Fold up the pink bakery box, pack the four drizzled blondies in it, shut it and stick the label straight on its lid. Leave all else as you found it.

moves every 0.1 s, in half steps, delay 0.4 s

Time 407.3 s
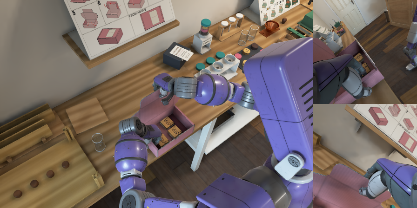C554 R507725419490598516447481582006t516535624i521557625m504555626r488557622e594709405 L499772384491599494418490444024t515474624i521435625m504435625r488438622e490721303

Rt505539478i498481490m501488494 Lt500496500i500504500m500504500r500500499
Rr501493497 Lt500496500i500504500m500504500
Rm501488494 Lt500498500i500504500m500504500
Ri496481490 Lt500501500i500499500m500504500
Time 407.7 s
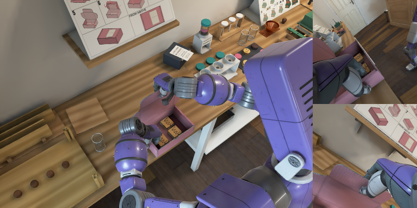C554 R507725419490598516447481582000t515537624i521552624m504553625r487554622e594709405 L499772384491599494418490444014t515469624i521440625m504439625r487444622e490721303

Lt500498500i500501500m500499500
Rm499488493 Lt502482494i499509497m500503498r500501500
Lt504466485i499518492m500507496r501503499
R498498499 Lt505459478i498523488m501512494r501505498
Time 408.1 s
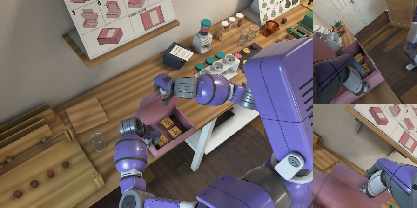C554 R507725419490598516446481582000t516539623i522551624m506552625r487553622e595709405 L499772384491599494418490444008t515467625i521444626m504444625r487444621e490721303

R498496499 Lt505462479
Lt505461479
hold
Li497523488
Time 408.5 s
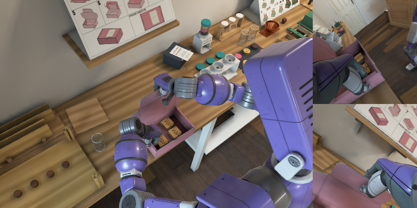C554 R507725419490598516446481582000t515539623i522551624m504552625r487553622e595709405 L499772384491599494418490444005t515465624i522445625m504445625r487445621e490721303

hold
R501500498506500505500 L500502500
R505502494519500512500 L500504500
R507502491528502519500 L501508498
R507502488531502522500t506536480i497480489r502493497e527520501 L501510498
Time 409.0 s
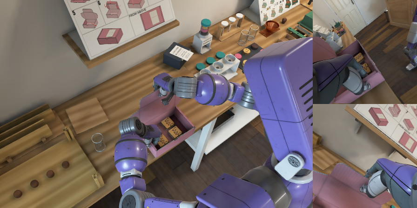C554 R506724419490598516446481582000t515539623i522551624m503552625r487553622e594708405 L499772384491599494418490444003t516464624i522446625m505445625r488445621e490721303

R507504488531500522500 L501512498
R507504491530500520500
R507506491530502520500
R507508488533502520500
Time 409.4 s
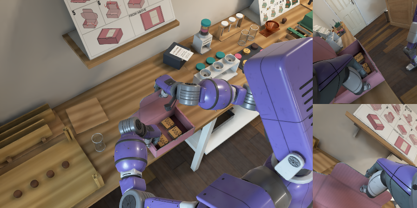C554 R507724418482594528448467579000t515539623i522551624m503552625r487553622e598711405 L499772384491599495418490444003t516464624i522446625m505445625r488445621e491721303

R508512486533500520500
R510516487533500520500e517520491
R507518488531502522500e514520488
R506522489531502522500e511522486
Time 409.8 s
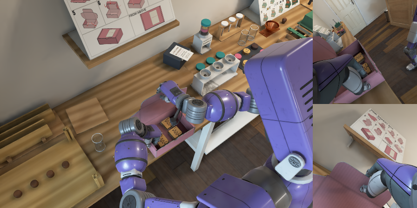C554 R508725416468582548455443569000t515539623i521551624m503552625r488554622e604716404 L499772384491599495418490444003t516464624i522446625m505446624r488446621e491721303

R506526489533500520500
R505532491533500520500
R502536494531502519500t506534481i498477487m502486492r501491495
R500540497531502519500
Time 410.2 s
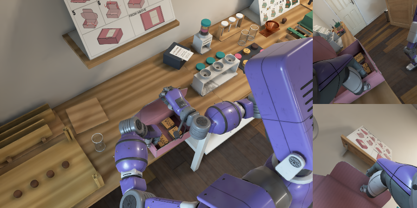C554 R510726414458565563464424555000t515540623i521552624m503552625r488554622e608721402 L499772384491599495418490444003t516464624i522446625m505446624r488446621e491721303

R496544502529502518500
R495546506525502517500r501493496e479516478
R494540508519500512500
R495526506i499478488r500496498
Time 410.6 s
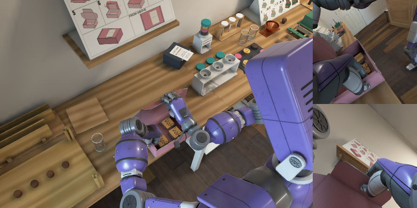C554 R512728412449538577480407532000t515542623i521553625m503553626r488555622e610725399 L499772384491599495418490444003t515464624i522446625m505446624r488446621e491721304

hold
Rt506536479i499479489m503487493r500497499
L498512499
hold
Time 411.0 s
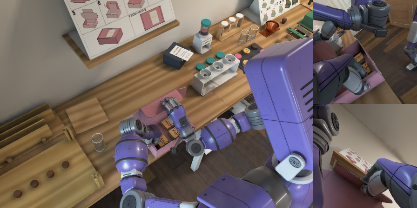C554 R512734412446514583493401511000t515540623i520552624m502553625r488552620e606728395 L499772384491599495418490444003t515464624i522446625m505446624r488446621e491721304

hold
R496508502486504492500t502519492i499489495m501493497r500498499 L498508499t502479492i498512495m500506498r500502499
R497500500480506487500t500499500i500499500m500499500r500499500 L498504499t501500500i500501500m500501500r500501500
R498496499477506484500i500501500m500501500r500501500 L498502499t500501500i500499500m500499500r500499500
R500492500475506486500t500499500i500501500m500502500r500502500 L498500499t500501500i501498500m500498500r500498500
R500486500475504486500t500499499i500501499m500502499r500502499 Lt500501500i500498500m500497500r500497500
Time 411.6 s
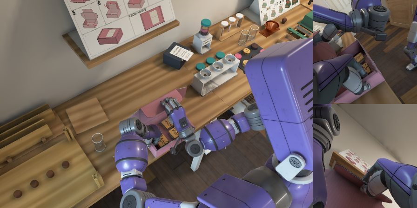C554 R512734412446512583493401510000t515541623i521553625m503554625r488553621e606728395 L499772384491599495418490444003t515464624i522446625m505446624r488446621e491721304

R500486503477504484500t500497499i500502499m500502499r500502499 L498500499t500502500i500497500m500497500r500497500
R498484506475504483500t500491500i500509500m500509499r500506499e497486510 L498500499t500507500i500490500m500491500r500491500
R499480504474504485500t500486501i500517500m501515499r500513500e496484512 L500496500t500510500i500487500m499488500r500489500
R507468488475502486500m501512500r500513500e497486510 L500476500t500508500r500489501
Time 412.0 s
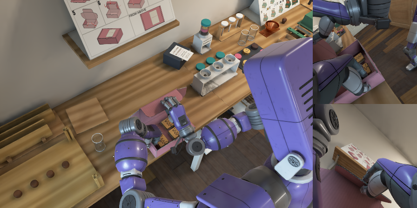C554 R512733411450529582486404525003t515539624i521555625m502556626r487555622e608728396 L499772384491599494418490444008t515467624i522444625m505444625r488445621e490721303

R521458473477500487500i500507501m501506501r501510501e501492508 L500452500i499495500r500493501
R540454481471494492500t500497501i500500501r500504501e522490517 L497440498500496497500t500501500
R556460503462490496500m501499500r500501501e554484529 L491440495499490494500m500499500
R573476543452484503500r500499500e605470541 L476452494499474484500
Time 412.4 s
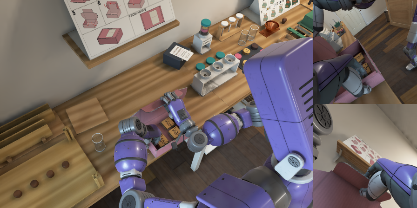C554 R512730412455545577477411539013t515534623i521561625m502562625r487560621e607726398 L499771384491599494418490444018t515471624i522438625m505438625r488438621e490721303

R581492575445478508500e648452544 L462464491498460476500
R588500588440476509500e673430538 L453470486496450469500
R582504586439474511500e665412522 L449470484497448468500
R564516580437476509500e632412506 L448468482499446469500
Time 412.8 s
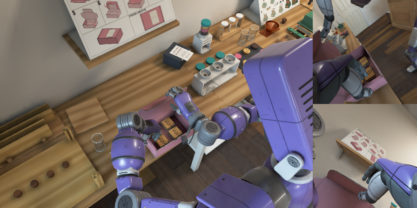C554 R520721408457566562469425558033t514524624i521571626m503571625r487572622e613723402 L498760383493600494419491441032t515477624i521430625m504430625r488429622e487717302

R543532576438476508500e587428499 L449472481499446469500
R520540569444478507500 L451472485498450470500
R505548562450482506500 L455478486496454472500
R500546553455484506500 L461476495498454473500
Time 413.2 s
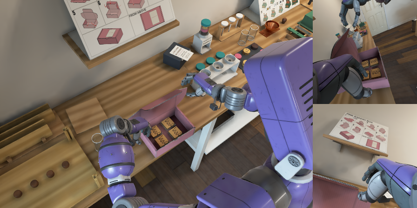C554 R537720424445581521461452579032t514524625i521570626m504570625r488571622e646709409 L489751381516599494443505418032t515477624i521430625m504430625r488429622e485716296

R497540543462486503500 L467476507499450472500
R497528530474490505500 L470474522499446469500
R499514512488496503500 L478476538497446468500
L482476547497446468500
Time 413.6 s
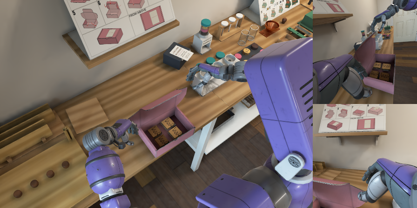C554 R542728437441577478449485584032t514524625i521570626m504570625r488571622e657698410 L480745377538592503480512403032t515477625i521430625m504430625r488429622e484716287

L486476547498446470500
L488482541500454474500
L492486534499464479500e499500504
L494492521500476487500
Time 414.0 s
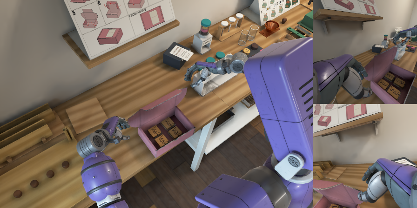C554 R542733443441569459443499582032t514524625i521570626m504570625r488571622e653698412 L474739382554582520521510403032t515477625i521430625m504430625r488429622e484716284

L497496508
L499500502501498498500
L500500500
hold
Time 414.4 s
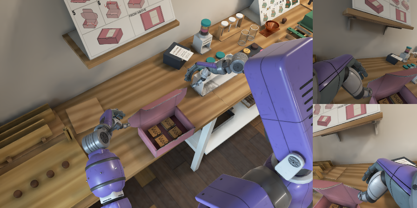C554 R542733443441569459443500582032t514524625i521570626m504570625r488571622e653698412 L472734392559571538553501415032t515477625i521430625m504430625r488429622e485717286

hold
hold
R500502500 L500502500
hold
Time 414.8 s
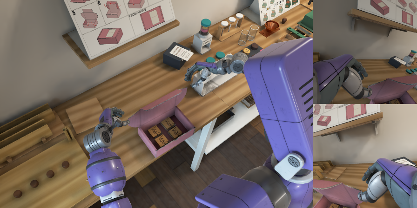C554 R542733443441569459443500582032t514524625i521570626m504570625r488571622e653698412 L471734393559569541557500418032t515477625i521430625m504430625r488429622e484717286

R500502500
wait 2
R494508495t501506500i500494500m500496501r500495500 L508508503t500494500i500505500m500504500r500505500
R489516489 L512516507
R485520486t500506500i500494500m500495500r500495500 L515520509500502500500i500505500m500504500r500505500
R484518485502498501500t500505500i500494500m500494500r500495500 L517518511t500495500i500505500m500504500r500505500
R485518486t500505500i500494500m500494500r500495500 L515518509t500496500i500505500m500504500r500505500
R487518487t500505500i500494500m500494500r500495500 L515518509502502501500t500496500i500505500m500504500r500505500
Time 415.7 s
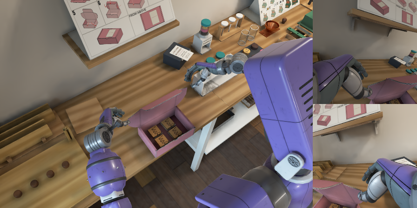C554 R542734442441569459443500582030t515525625i521569626m504570625r488570622e653698412 L472734394559569541557501418030t515476625i521431625m504430625r488430622e485718286

R487518487t500505500i500493500m500494500r500495500 L515518509t500495500i500505500m500504500r500505500
R487518487502500501500t500505500i500494500m500494500r500495500 L515518509t500495500i500505500m500504500r500505500
R491512493t500505500i500496500m500494500r500495500 L509512505t500495500i500506500m500504500r500505500
Rt500505499i500500499m500494499r500495500 Lt500495500i500506500m500504500r500505500
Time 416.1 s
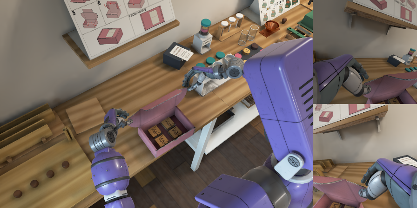C554 R538738439441569459442499582015t515532625i521561626m504562626r488563622e651701412 L475738396559569541556500417017t515469625i521438625m504436625r488437622e486720287

Rt500504499i500499499m500497499r500494500 Lt499495500i500506500m500504500r500505500
Rt501515494i500489496m500496497r500492500 Lt499495499i500501499m500504500r500504500
Rt504529486i499481492m501491495 Lt500500499m500505500
Rt506539477i498476488m501488493r501493497 Lt500500499i500500499m500505500r500500499
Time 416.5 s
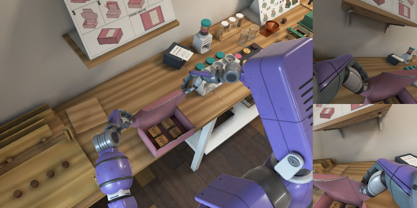C554 R536741437440569460442498582004t515537625i521555626m504556626r488558622e649703411 L478741397559569541555501417008t516464625i521443626m504440625r488442622e488722288

Rr502492496 Lt500491497i500507498m500501499r500502499
Ri498477488 Lt502474490i499515495m500503497r500504498
Rm500490495r501493497 Lt504462480i498522490m500507495
Rr501494497 Lt505460477i497525487m501510494r501505498
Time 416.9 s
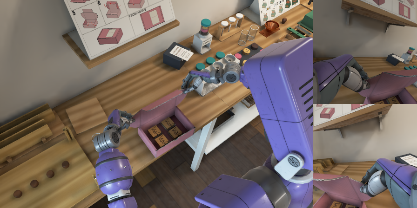C554 R536742437440569460442498582000t515540624i521553625m504553625r487551623e649703411 L478742397559569541555501417001t515461625i521446626m504446625r488447622e488722288

Ri498476488 Li497526486r501506497
hold
hold
R503502492498516499500 L506500495498486499500m499510495r501505498
